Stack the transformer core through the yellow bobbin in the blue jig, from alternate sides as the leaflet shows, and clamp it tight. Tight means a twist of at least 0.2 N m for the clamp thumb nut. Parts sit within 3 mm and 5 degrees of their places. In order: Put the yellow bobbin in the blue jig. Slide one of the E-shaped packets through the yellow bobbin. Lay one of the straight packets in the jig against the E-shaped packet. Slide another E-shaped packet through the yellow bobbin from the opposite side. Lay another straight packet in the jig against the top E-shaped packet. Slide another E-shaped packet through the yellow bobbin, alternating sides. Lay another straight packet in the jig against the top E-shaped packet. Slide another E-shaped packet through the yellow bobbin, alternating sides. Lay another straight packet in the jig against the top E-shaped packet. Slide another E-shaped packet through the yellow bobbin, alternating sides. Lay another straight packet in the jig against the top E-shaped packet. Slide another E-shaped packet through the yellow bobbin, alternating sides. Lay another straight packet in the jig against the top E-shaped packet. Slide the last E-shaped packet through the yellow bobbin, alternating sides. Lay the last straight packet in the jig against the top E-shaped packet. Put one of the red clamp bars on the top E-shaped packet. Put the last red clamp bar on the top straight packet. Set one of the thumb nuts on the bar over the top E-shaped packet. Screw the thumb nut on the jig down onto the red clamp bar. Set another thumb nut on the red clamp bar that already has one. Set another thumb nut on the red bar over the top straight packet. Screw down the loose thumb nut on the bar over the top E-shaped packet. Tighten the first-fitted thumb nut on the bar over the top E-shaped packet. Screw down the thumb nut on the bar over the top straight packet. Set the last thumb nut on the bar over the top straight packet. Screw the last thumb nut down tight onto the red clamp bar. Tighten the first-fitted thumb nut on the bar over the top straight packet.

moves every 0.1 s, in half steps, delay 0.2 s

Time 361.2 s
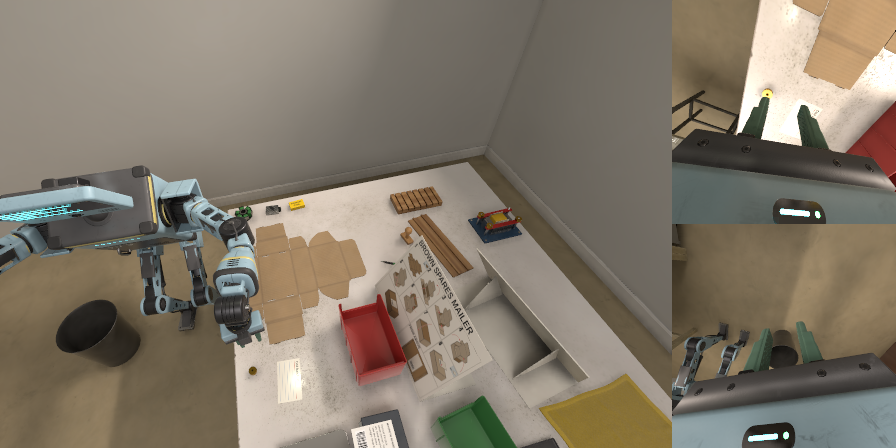C549 R231742296499600500426499433034e205699368 L428742346500600500594500535040e413704419

L495524484502410500500e487508483
L493524484502406500500e485506483
L493524484500406500500e489506485
L495526484500404500500e489510485
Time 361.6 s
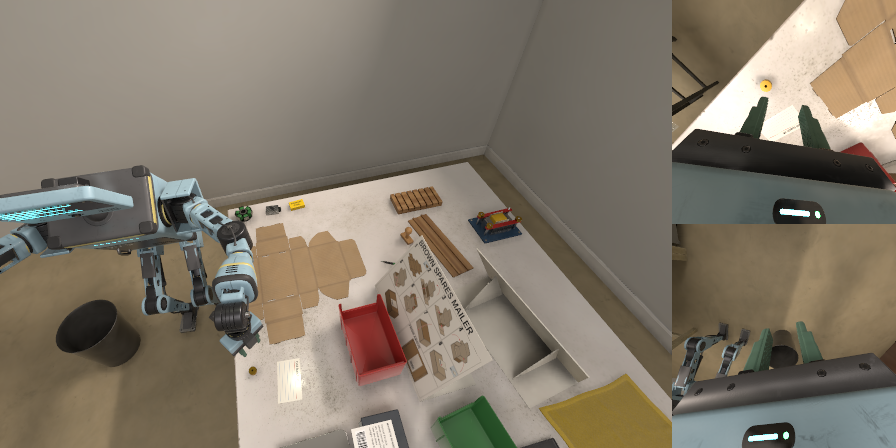C549 R231742296499600500426499433034e205698368 L427746343500600500564500576044e411706416

L495522484500404500500e485506483
L495526486500406500500
L495524486500406498500
L495524484500404498500
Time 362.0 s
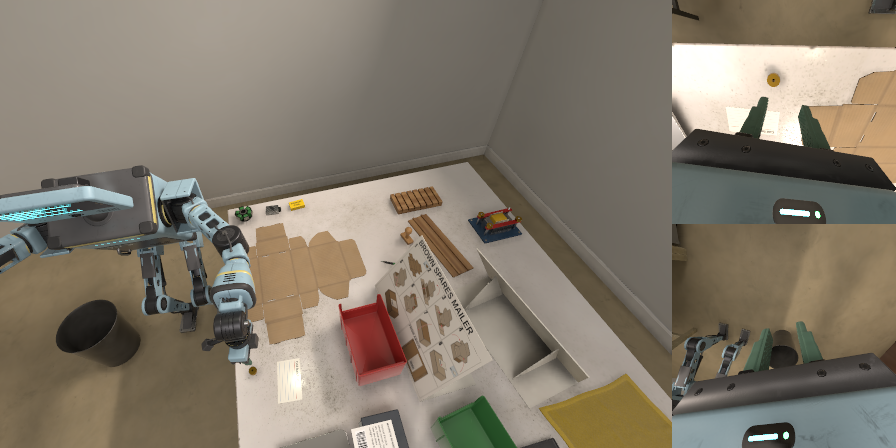C549 R231742296499600500426499433034e205699368 L426752339499600501488499599044e408708412

L493526484500404500500
L493526486500406500500
L495526486500406500500e485506485
L493524486500408500500
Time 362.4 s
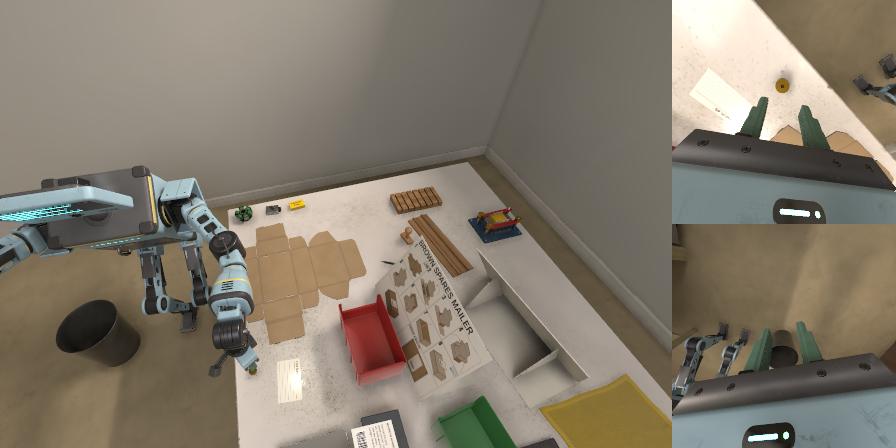C549 R231742296499600500426499433034e205699368 L424758335499600500425499566044e405711409

L495522488500414498500
L495524490500430498500
L496522492498448500500
L498516494498470500500
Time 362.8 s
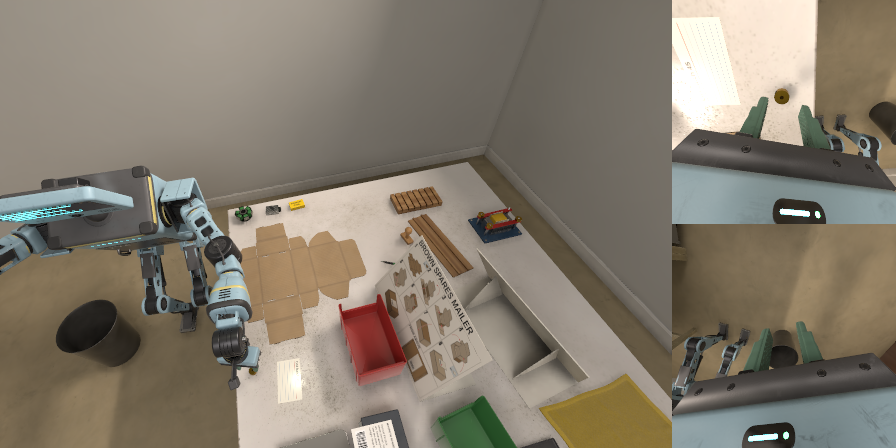C549 R231742296499600500426499433034e205699368 L423763333500600501401500511044e402713406

L500510498500488500500
hold
hold
hold
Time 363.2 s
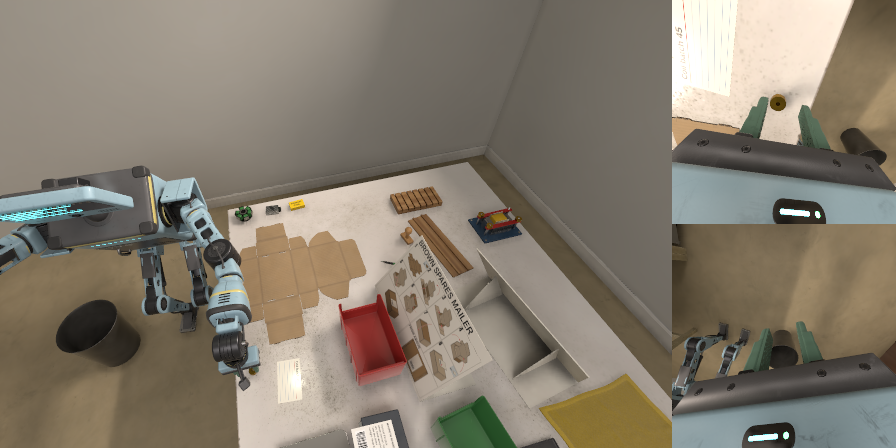C549 R231742296499600500426499433034e205699368 L422767331500600500403500477044e401715405

hold
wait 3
L502506504
L504514506
L506522508
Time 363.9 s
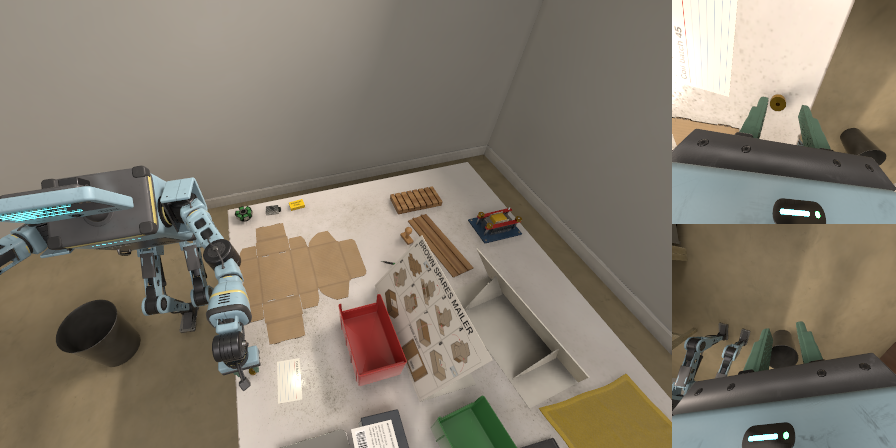C549 R231742296499600500426499433034e205699368 L422767331500600500403500477044e401715405

L506526508500500500492
L506526508
L502524504
L502518502
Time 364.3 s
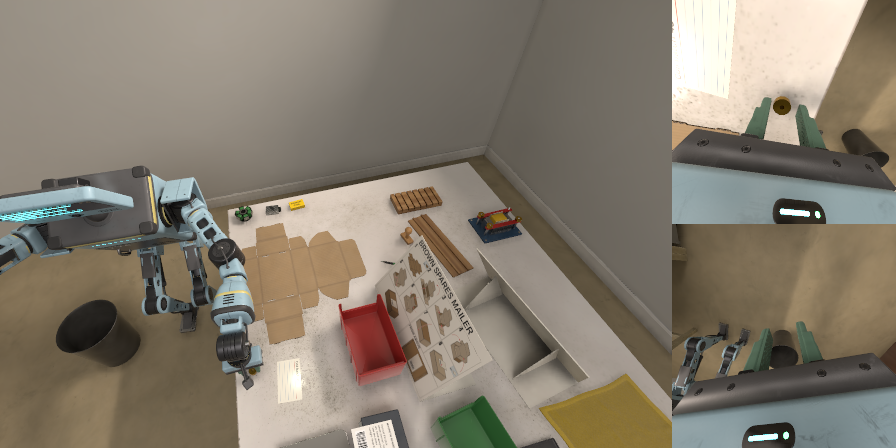C549 R231742296499600500426499433034e205699368 L424772333500600500403500477036e403717407

L500510500500500500464
L500504500
hold
hold
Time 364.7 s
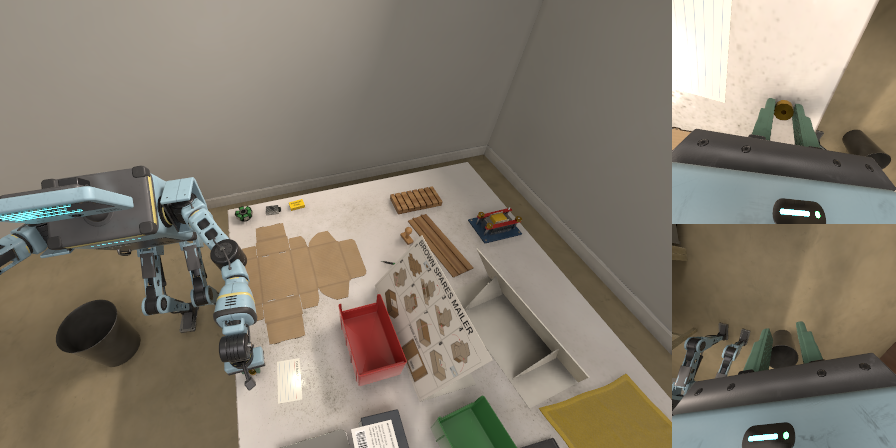C549 R231742296499600500426499433034e205699368 L424775333500600500403500477025e404719407

hold
L500498500
L500492500
L500478500
L502464504e504478506
L505448518500500502500e519466521
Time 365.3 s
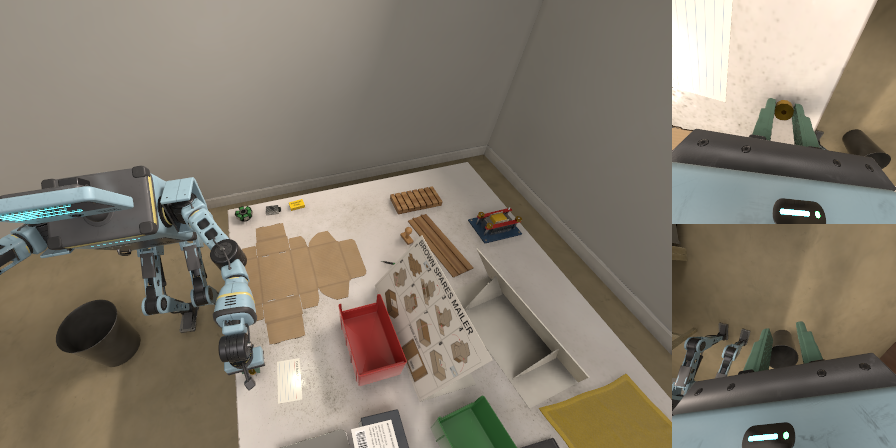C549 R231742296499600500426499433034e205699368 L424774333500600500403500477024e404718407

L510440535502500502500
L519440557502502504500
L524442575502504504500
L525444589
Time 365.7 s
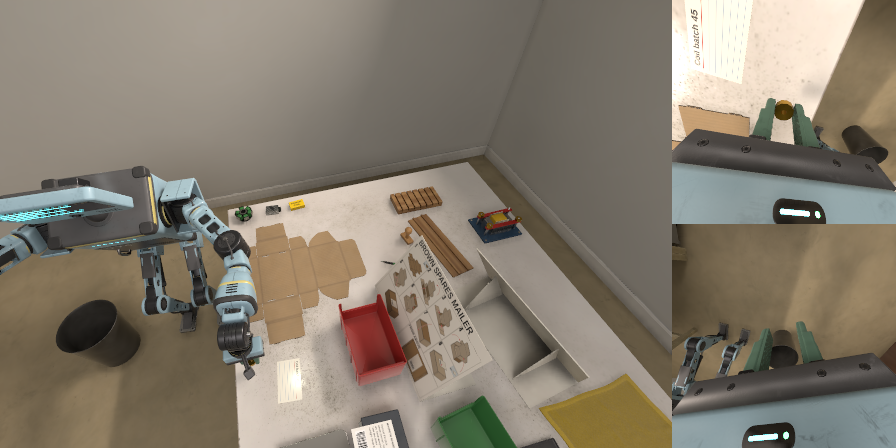C549 R231742296499600500426499433034e205699368 L425764337500600501403500477024e408712412

L523446595502504502500
L523448601e549486599
L521452599500502500500e541490598
L517460591500502498500e531500590
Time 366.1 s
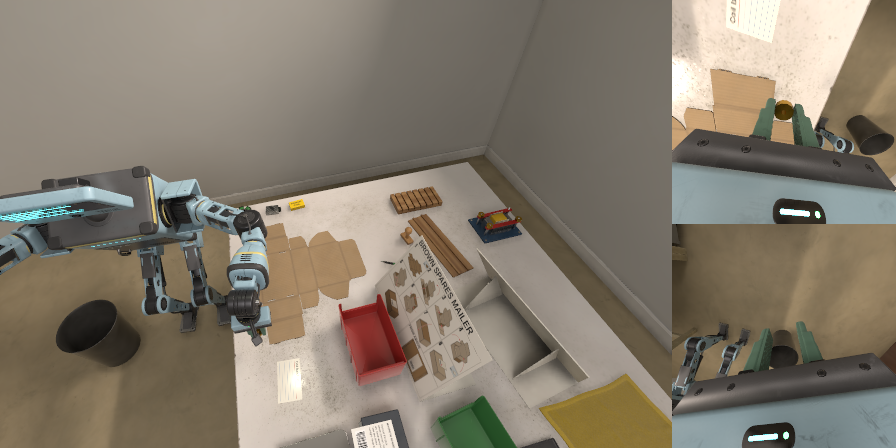C549 R231742296499600500426499433034e205699368 L430752356498600501402498480024e421708431

L514470581500500498500e522504571
L511478557e513502551
L506486534e508508530
L503494516e503504512
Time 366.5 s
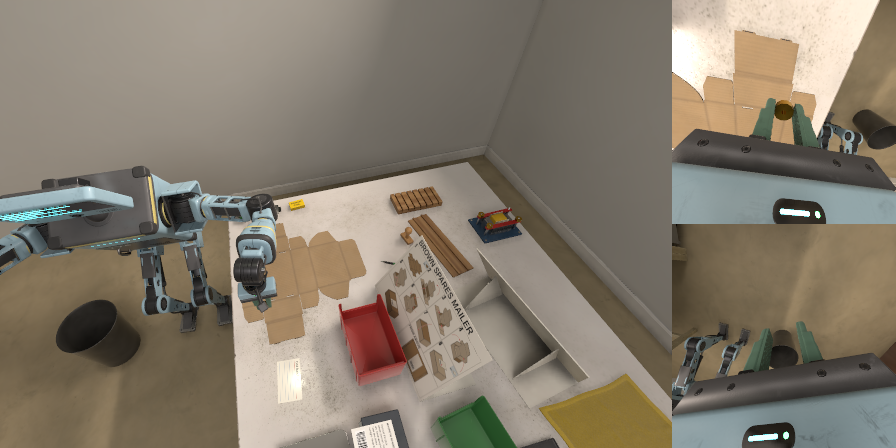C549 R231742296499600500426499433034e205699368 L434743377500600500402500481024e429707450

hold
L500500500
hold
hold
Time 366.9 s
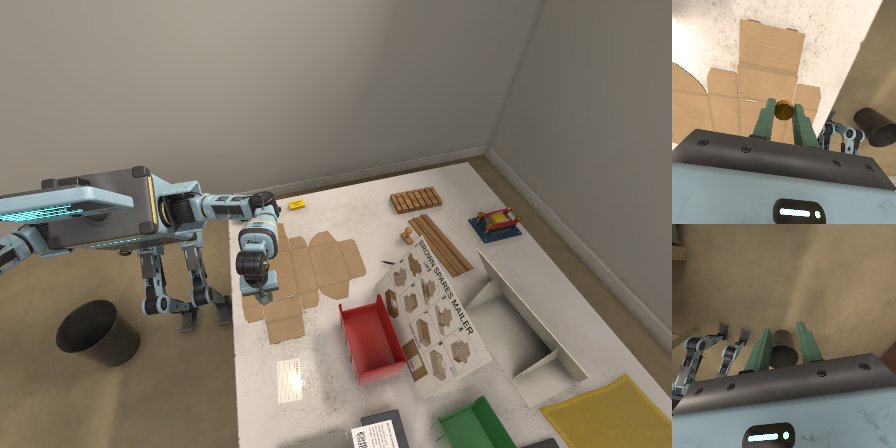C549 R231742296499600500426499433034e205699368 L435742380500600500402500481024e430708454

hold
B498500499
B492501497
B484503494
B476505491
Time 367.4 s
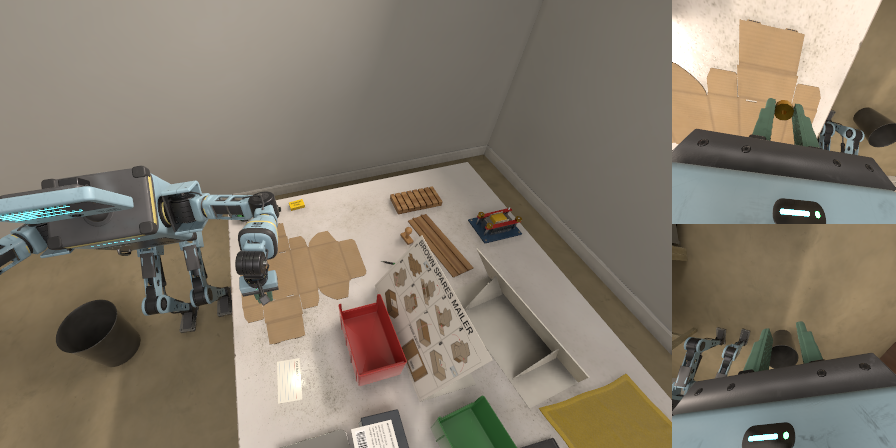C549 R231742297499600500426499433034e205699368 L435742380500600500402500481024e430708454

B468506488
B461507485
L500498502 B455508482
B449510479
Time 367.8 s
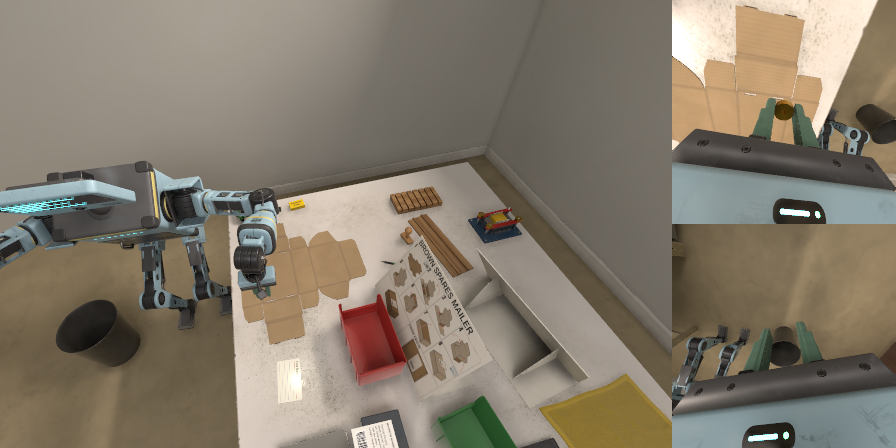C549 R226742308499600500424499435034e202699381 L432742386500600500401500483024e429708460

B445511477
B441511476
B437512475
B433513474
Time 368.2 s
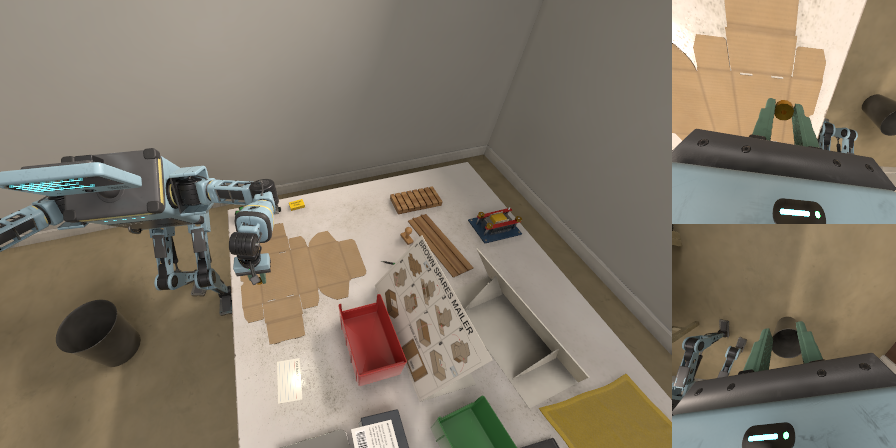C549 R215742334499600500420499439034e196699408 L426742400500600500401500490024e428708473

B432513473
B431514472
B432514472
B434513474
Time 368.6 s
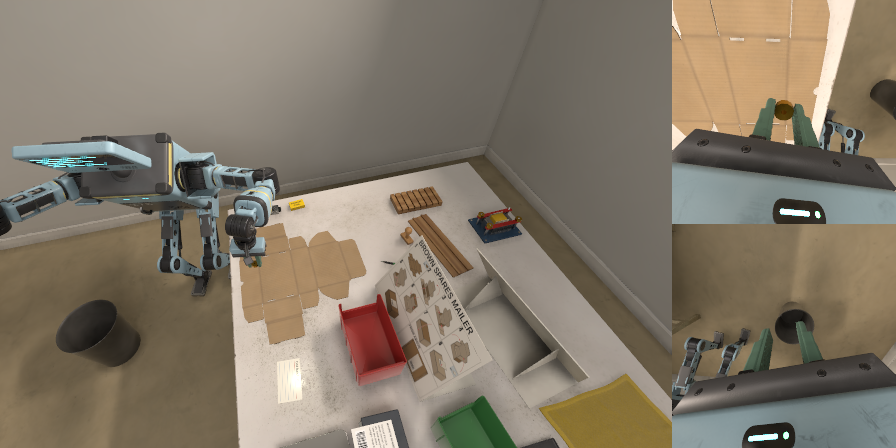C549 R204742370499600500416499446034e191699445 L420742418500600500400500498024e427708491

B436512475
B439512475
B443511477
B448510479
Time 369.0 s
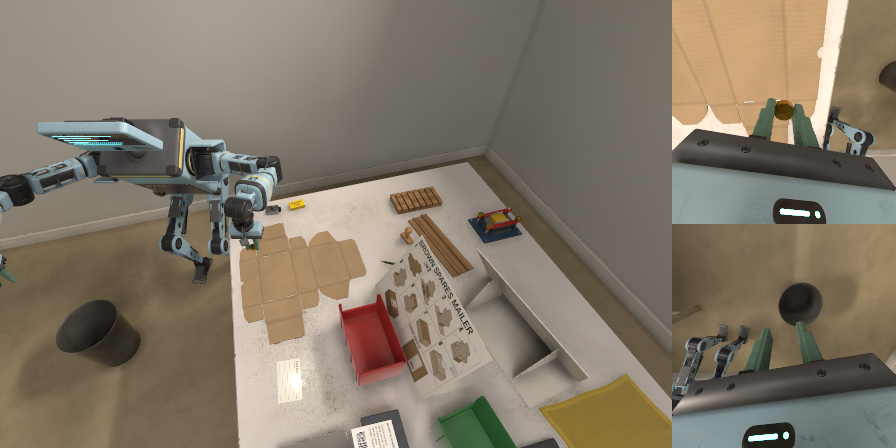C549 R196742407499600500412499453034e189699482 L415742437500600500400500506024e428708509

B454508482
B460507484
B467506487
B475505489
